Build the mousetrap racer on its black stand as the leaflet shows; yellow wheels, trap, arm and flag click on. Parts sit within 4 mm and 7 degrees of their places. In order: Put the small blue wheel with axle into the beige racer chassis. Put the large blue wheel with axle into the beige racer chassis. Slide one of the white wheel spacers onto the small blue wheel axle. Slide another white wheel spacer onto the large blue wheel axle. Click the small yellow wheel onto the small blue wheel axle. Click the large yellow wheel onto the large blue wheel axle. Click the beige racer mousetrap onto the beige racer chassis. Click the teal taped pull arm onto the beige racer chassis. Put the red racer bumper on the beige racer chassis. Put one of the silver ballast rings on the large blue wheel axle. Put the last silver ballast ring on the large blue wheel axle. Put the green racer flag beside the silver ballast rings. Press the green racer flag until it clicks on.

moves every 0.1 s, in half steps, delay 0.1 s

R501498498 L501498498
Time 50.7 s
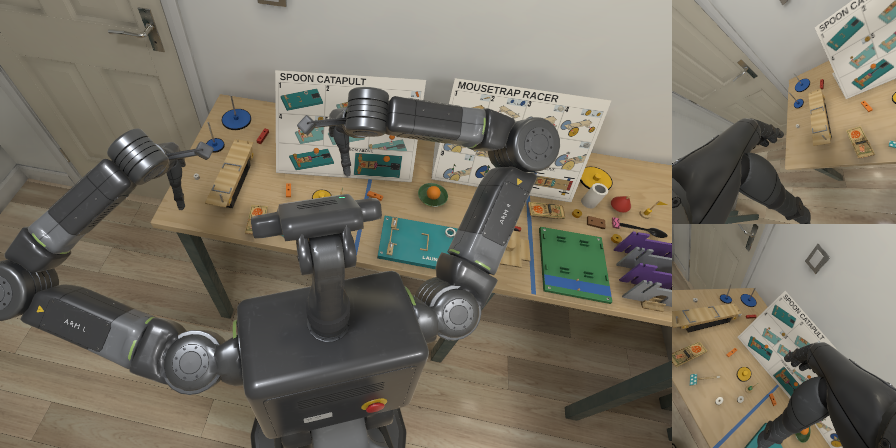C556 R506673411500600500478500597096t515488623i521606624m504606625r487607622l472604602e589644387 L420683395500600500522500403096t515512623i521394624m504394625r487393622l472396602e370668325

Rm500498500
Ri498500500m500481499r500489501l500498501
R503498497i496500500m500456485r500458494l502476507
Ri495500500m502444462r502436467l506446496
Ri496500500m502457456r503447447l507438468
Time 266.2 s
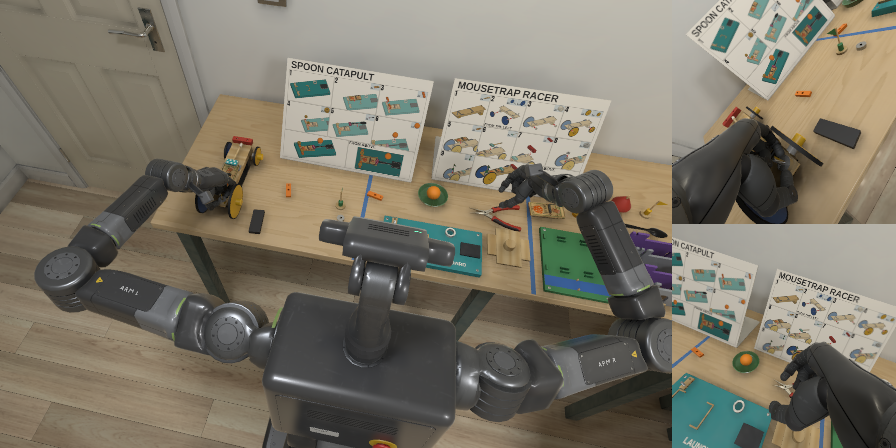C556 R606705406460591507518500598019t515523624i515571626m506543574r490541566l478540559e649695313 L426741426501600499441500419011t517472607i518436609m507455564r490458557l478459552e382683337

Lt500504500i500495499m500501504r500501502l501501502
Lt500501499m500500506r500501504l501501504
Lm500500506l500501503
Lt500499500m500500506
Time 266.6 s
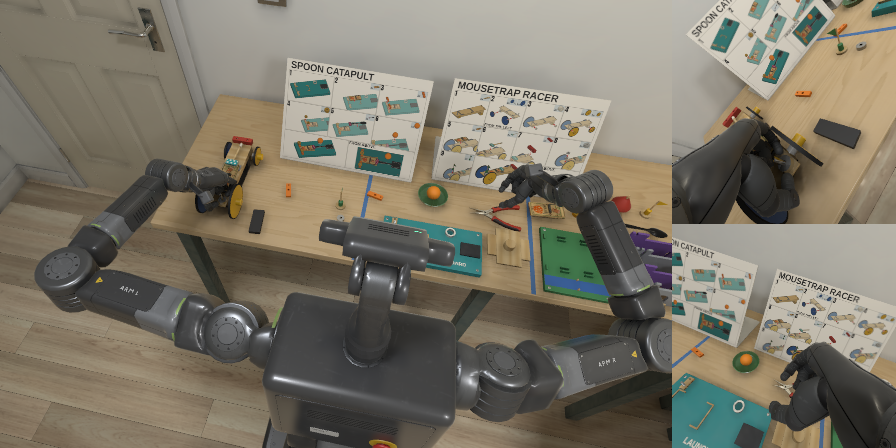C556 R606705406460591507518500598019t515523624i515571626m506543574r490541566l478540559e649695313 L426741426501600499441500419017t517475606i518432608m507456569r490459560l479460554e382683337

L501490498r500500502l500500502
L501474498m500501503r500500502
L501452498
L501432498r500500502l501500502
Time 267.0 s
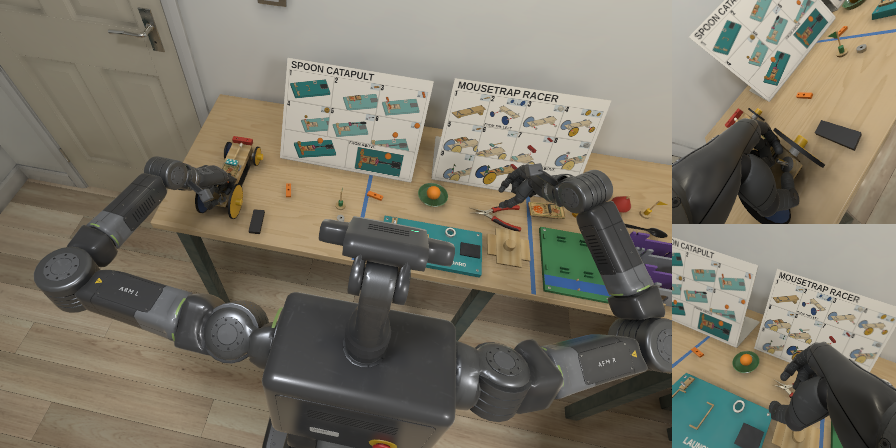C556 R606705406460591507518500598019t515523624i515571626m506543574r490541566l478540559e649695313 L426738426502600499441500419016t517474607i518431608m507457574r490459562l478460557e382683336

L501426498r500500502
L501436498r500500502
L500458497l500500501
L500478500r500501501
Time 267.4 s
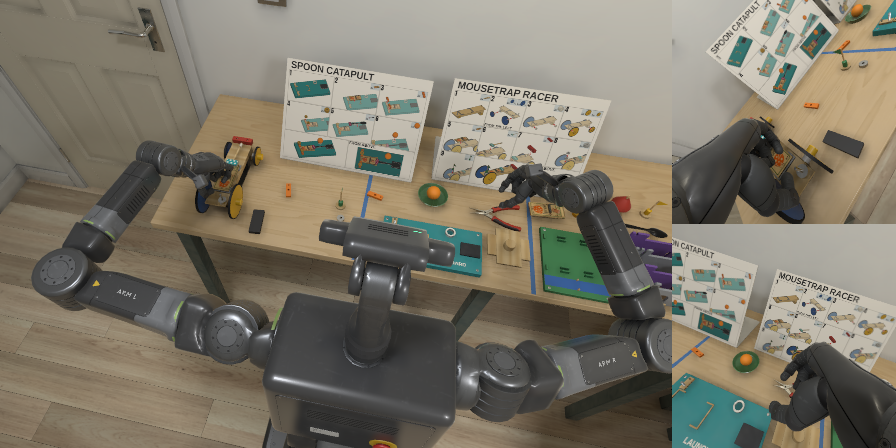C556 R606705406460591507518500598019t515523624i515571626m506543574r490541566l478540559e649695313 L427725426502600499441500419016t517474607i518431608m507457574r490459565l479460558e382683336

Lr500501501
Ll500500501
hold
L503500497502498501500t500503500i499498500
L519504495502488501500
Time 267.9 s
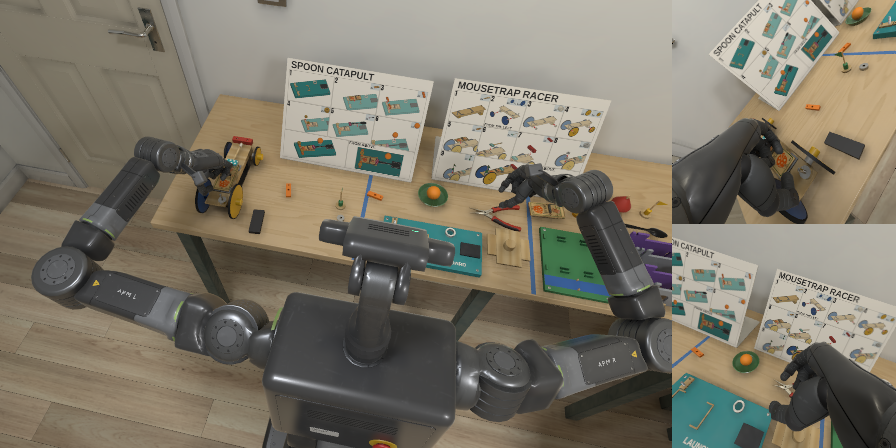C556 R606705406460591507518500598019t515523624i515571626m506543574r490541566l478540559e649695313 L426724426501600499441500419016t517474607i518431608m507457574r490460566l478461559e382682337

L538508495500476500500i499498500
L555510494500468500500
L563512493500462500500
L567512491500460500500
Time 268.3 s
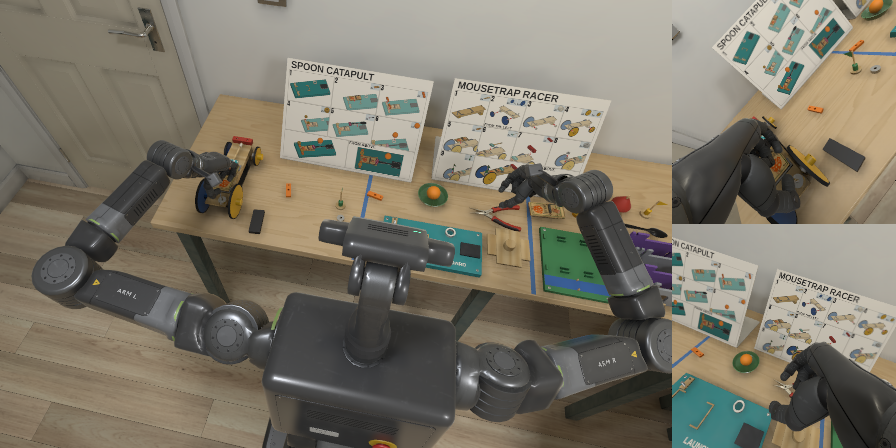C556 R606705406460591507518500598019t515523624i515571626m506543574r490541566l478540559e649695313 L433725426501600499452500412019t517477607i517429608m507457574r490460566l478461560e382682337

L566512493500460500500
L566512493500458500500
L566514493500458500500
L566514493501458498500e534468560
